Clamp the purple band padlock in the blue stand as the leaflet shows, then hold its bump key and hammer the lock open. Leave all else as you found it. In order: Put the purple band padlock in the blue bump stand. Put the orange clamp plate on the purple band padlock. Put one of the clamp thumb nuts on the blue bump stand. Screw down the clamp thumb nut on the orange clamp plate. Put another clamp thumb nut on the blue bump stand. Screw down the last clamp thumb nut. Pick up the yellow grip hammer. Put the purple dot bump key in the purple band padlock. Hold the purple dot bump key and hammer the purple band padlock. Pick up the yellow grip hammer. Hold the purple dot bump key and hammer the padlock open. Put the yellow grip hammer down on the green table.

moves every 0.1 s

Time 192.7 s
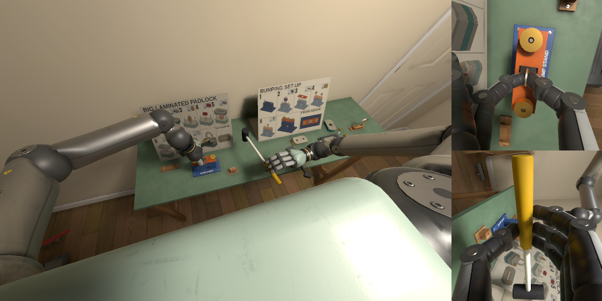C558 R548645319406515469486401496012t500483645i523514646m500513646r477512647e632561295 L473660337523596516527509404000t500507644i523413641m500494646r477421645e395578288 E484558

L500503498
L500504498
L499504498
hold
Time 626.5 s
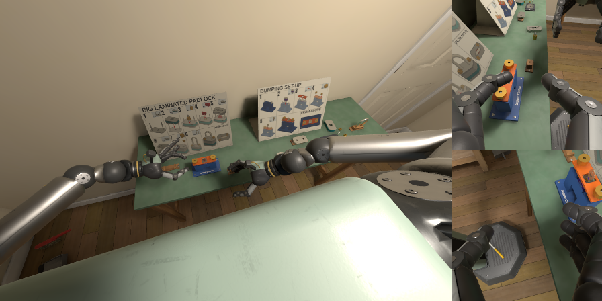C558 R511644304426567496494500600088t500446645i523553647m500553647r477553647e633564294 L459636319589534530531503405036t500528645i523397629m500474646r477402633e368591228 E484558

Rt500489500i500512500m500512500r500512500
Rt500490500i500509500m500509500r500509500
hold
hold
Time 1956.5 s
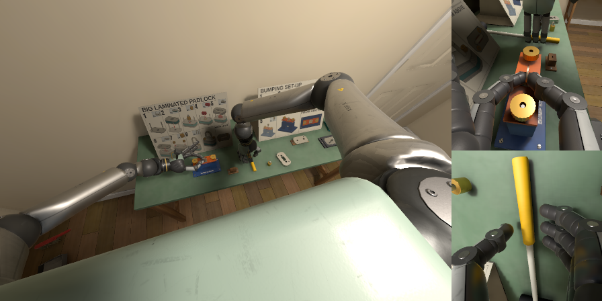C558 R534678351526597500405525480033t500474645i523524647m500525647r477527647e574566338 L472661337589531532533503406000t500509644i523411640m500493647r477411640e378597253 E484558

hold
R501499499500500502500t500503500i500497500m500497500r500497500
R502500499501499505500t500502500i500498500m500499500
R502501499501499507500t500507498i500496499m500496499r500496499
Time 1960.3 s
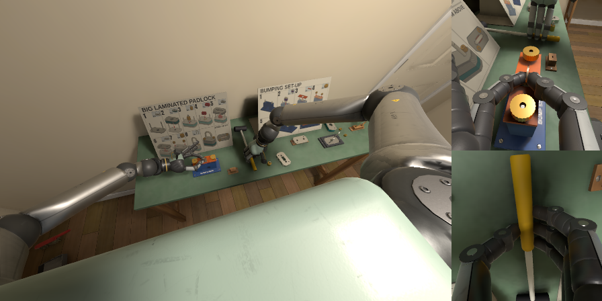C558 R536681352478598500405479476012t500484644i523514646m500514647r477514646e606566324 L472661337589531532533503406000t500509644i523411640m500493647r477411640e378597253 E484558

R506496501496500519500
R507496501496499520500e519499484
R507496501496499519500
R506495502496499519500
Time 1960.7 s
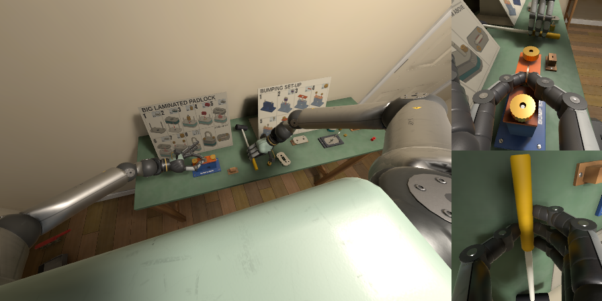C558 R538679352452587494415452477012t500484644i523514646m500514647r477514646e615566316 L471661337589531532533503406000t500509644i523411640m500493647r477411640e378597253 E484558

R507495501495499519500
R507495501494500519500
R507494501493500519500
R507493500492500519500
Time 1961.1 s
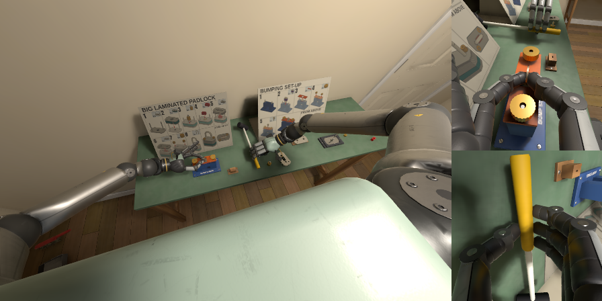C558 R541677353429570486433428482012t500484644i523514646m500514647r477514646e617570313 L471661337589531532533503406000t500509644i523411640m500493647r477411640e378597253 E484558

R507492500492500518500
R506492500492500517500
R506490501491501517500
R505489501490501517500
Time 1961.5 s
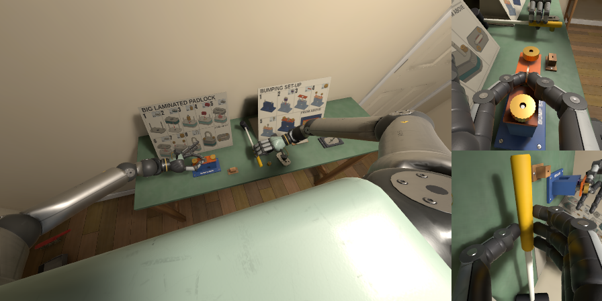C558 R543673354414546479454412493012t500484644i523514646m500514647r477514646e615576313 L471661337589531532533503406000t500509644i523411640m500494647r477411640e378597253 E484558

R505489501489501517500
R504488501489502517500
R505486501490502517500
R505483498492502517500
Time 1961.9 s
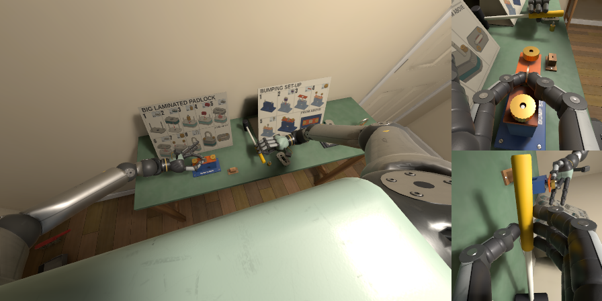C558 R546668355405520476478403509012t500484644i523514646m500514647r477513646e610586312 L471661337589531532533503406000t500509644i523411640m500494647r477411640e378597253 E484558

R505478488495501516500
R505474477498500513500
R505474466502499509500
R504477459505498505500
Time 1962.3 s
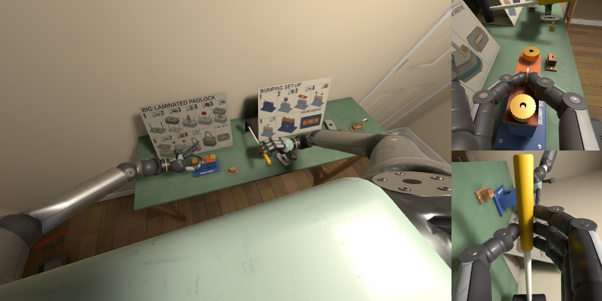C558 R548657346403500476496401513012t500484644i523515646m500514647r477513646e616587304 L471661337589531532533503406000t500509644i523411640m500494647r477411640e378597252 E484558

R502480460506497502500
R502481463505497502500
R502483467505497502500
R501486471505498501500
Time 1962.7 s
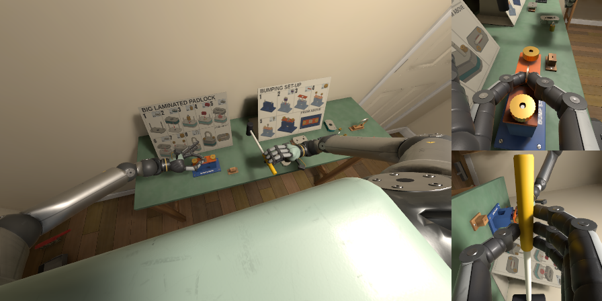C558 R549650331404500472499400506012t500484644i523515646m500514647r477513646e627578297 L471661337589531532533503406000t500508644i523411640m500493647r477411640e378597253 E484558

R501488474504498501500
R501489478503498501500
R501491482503498501500
R500493486t500522490i500487495m500485494r500489496
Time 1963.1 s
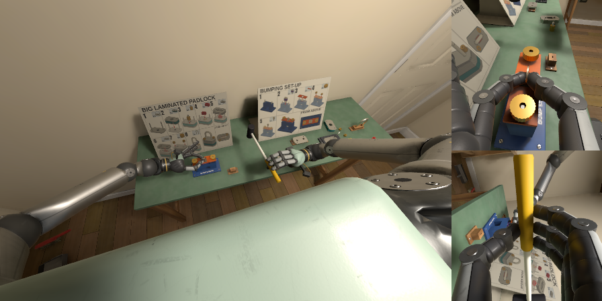C558 R550645321405500470500400502012t500484644i523515646m500514647r477513646e631572293 L471661337589531532533503406000t500508644i523411640m500493647r477411640e378597253 E484558

R499496492
R500498496
R500499498501500501500
R499499499
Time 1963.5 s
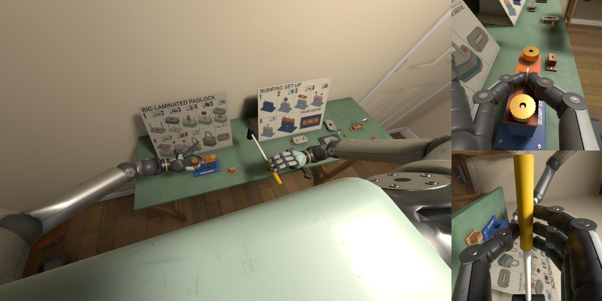C558 R550645319405500470500400501012t500484645i523515646m500513647r477513646e632571292 L471661337589531532533503406000t500509644i523411640m500493647r477411640e378597253 E484558

hold
hold
hold
R491498494502499500500
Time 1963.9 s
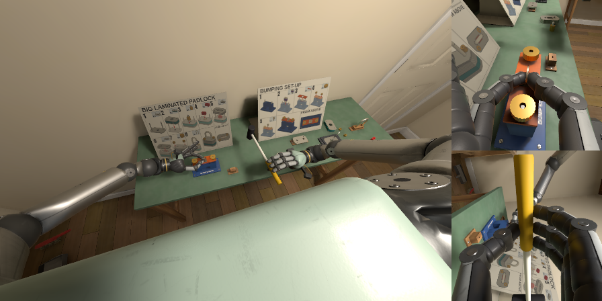C558 R550645319405500469500400501012t500484645i523515646m500513647r477513646e632571292 L471661337589531532533503406000t500508644i523411640m500493647r477411640e378597253 E484558

R482498488
R474498483503499500500
R468497479503500501500
R463496476504500501500
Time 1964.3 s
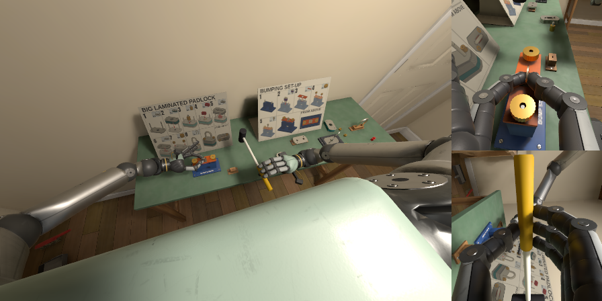C558 R538644312405500468501400497012t500484645i523515646m500513647r477512646e632572291 L471661337589531532533503406000t500509644i523411640m500493647r477411640e378597253 E484558

R459496474504500501500
R458496474504499502500e495509504
R457496473504499502500e493511506
R459495473504500502500e493512505
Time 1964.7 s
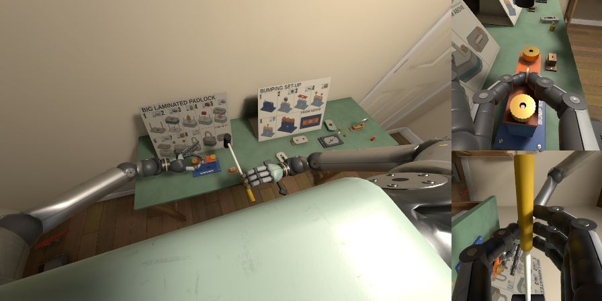C558 R519643301405499467504400492012t500484645i523515646m500513647r477512646e630576293 L471661337589531532533503406000t500509644i523411640m500493647r477411640e378597253 E484558

R461495474503500502500
R464498479
R467501484502500501500
R471502488
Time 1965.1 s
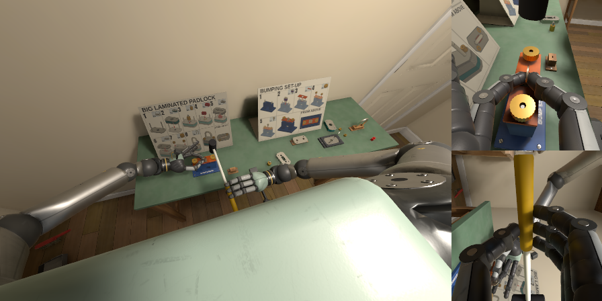C558 R504642293406498467506401490012t500484645i523515646m500513647r477512646e626583295 L472661337589531532533503406000t500509644i523411640m500493647r477411640e378597253 E484558

R476503492
R481503494
R485503495
R491501497
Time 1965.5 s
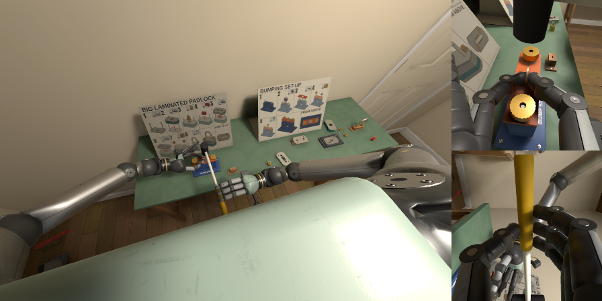C558 R496644291406498467506401490012t500484645i523515646m500513647r477512646e622589296 L472661337589531532533503406000t500509644i523411640m500493647r477411640e378597253 E484558

hold
hold
hold
R501499497500500504500
R501499496499500508500
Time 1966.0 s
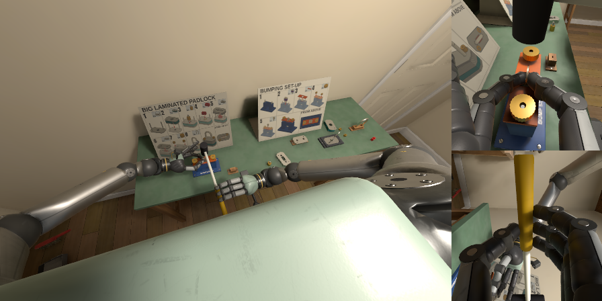C558 R496644291406496467508401490012t500484645i523515646m500513647r477512646e621590296 L472661337589531532533503406000t500509644i523411640m500493647r477411640e378597253 E484558

hold
hold
hold
hold
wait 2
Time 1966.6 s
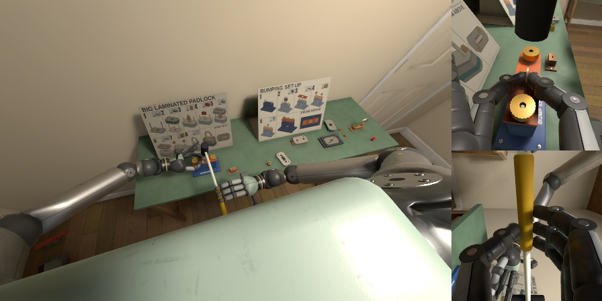C558 R496644290406491467512401491012t500484645i523515646m500513647r477512646e620591295 L472661337589531532533503406000t500509644i523411640m500493647r477411640e378597253 E484558

L500499499500504500500
L499499500500507500500
L499499500500505500500
hold
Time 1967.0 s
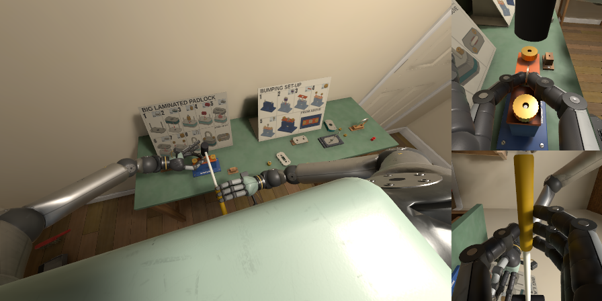C558 R496644290406491467512401491012t500484645i523515646m500513647r477512646e620591295 L471661337591531527527503404000t500508644i523411640m500493647r477411640e379596256 E484558

hold
L500499499500503500500
L500499500500505500500
L500499501500504500500
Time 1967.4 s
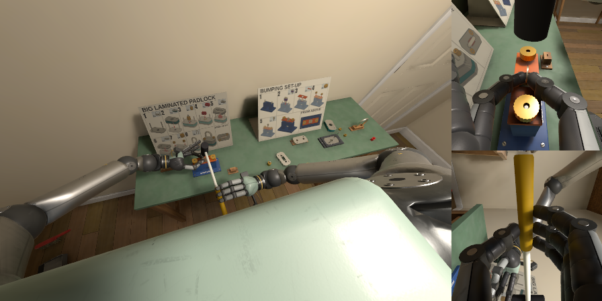C558 R496644290406491467512401491012t500484645i523515646m500513647r477512646e620591296 L472661337592531523523503403000t500508644i523411640m500493647r477411640e380595259 E484558

L499499500
hold
hold
L500499499501502500500
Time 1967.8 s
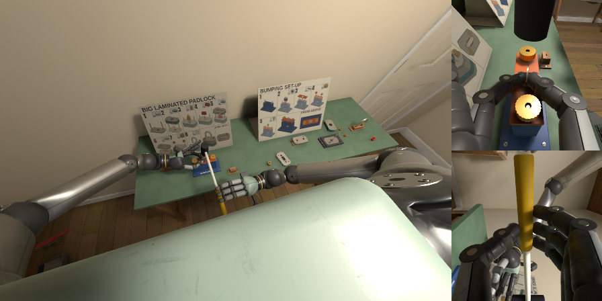C558 R496644290406491467512401491012t500484645i523515646m500513647r477512646e620591295 L471661337593531522522502402000t500509644i523411640m500493647r477411640e380595260 E484558

L499499500501504500500
hold
hold
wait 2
L500499499
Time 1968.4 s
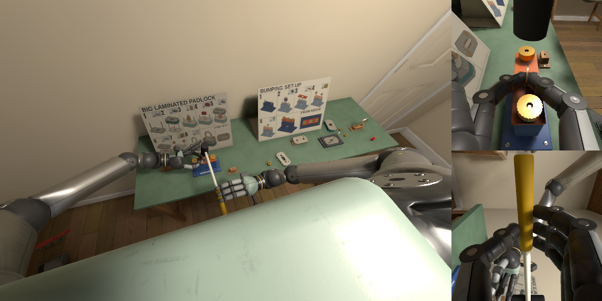C558 R496644290406491467512401491012t500484645i523515646m500513647r477512646e620591295 L471661338593531519518503402000t500509644i523411640m500493647r477411640e381594261 E484558

hold
hold
R500480495507500504500
R499459492513500508500
R492448492517501508500i500486494m500486494r500492497
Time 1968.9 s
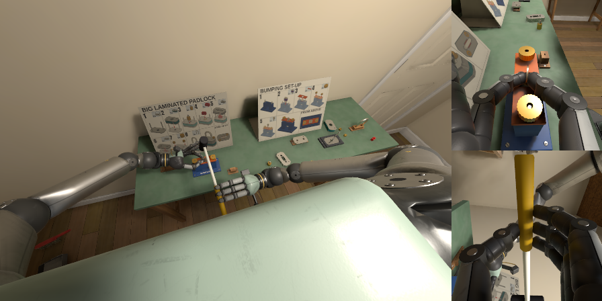C558 R496632288406489466519404479012t500484645i523515646m500513647r477512646e623588295 L471661337593531519518503402000t500509644i523411640m500493647r477411640e381594261 E484558

R484452494516501506500
R488477496508501503500
R498510499497500500500e494506504
R508550505484498495500i500488495r500490496 Lt500494497m500508497
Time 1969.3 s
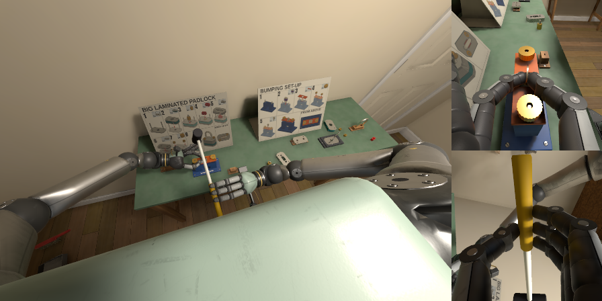C558 R493628288407488466521406475011t500484645i523514646m500513646r477513646e624585296 L472661338593531519518503402000t500509644i523411640m500493647r477411640e381594262 E484558

R513581510474497491500
R515595511469497490500
R513549506484498495500
R509473497509501502500
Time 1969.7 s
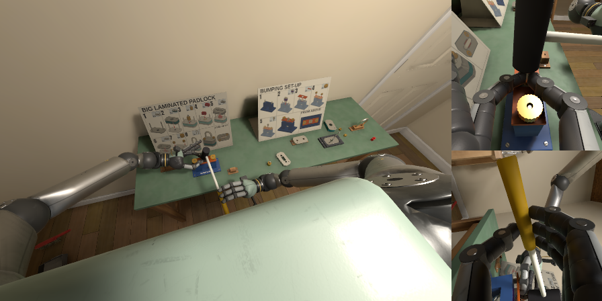C558 R498655292407487467512401504011t500483645i523511645m500513646r477515647e614600295 L471661337593531519518503402000t500509644i523411640m500494647r477411640e381594261 E484558

R506420491525503507500i500494498r500483494
R500432491521502506500i500489496m500487495r500490496 L500499499500500500500
R490495497502500500500
R485533503490499497500e479527507
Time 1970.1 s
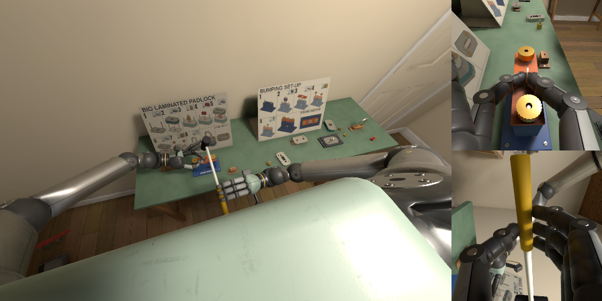C558 R497640290406489467516402487011t500483645i523514646m500513646r477512646e622588296 L471661338593531519518503402000t500509644i523411640m500493647r477411640e381594262 E484558

R490526502491499498500e483520506
hold
Lt500492496m500509496
Lt500491496m500511495
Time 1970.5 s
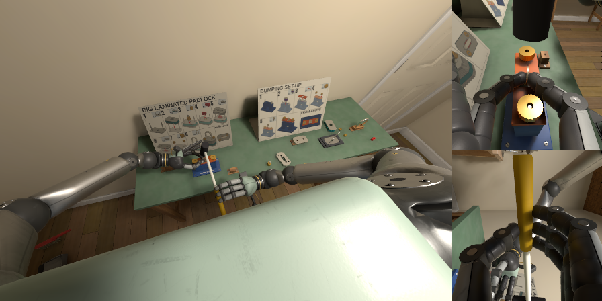C558 R495643290407488467515401493011t500483645i523514646m500513646r477512646e619593296 L471661338593531518518503402000t500509644i523411640m500494647r477411640e381594262 E484558

Lt500493497m500507497
hold
L499499500500502500500
L499499500500503500500
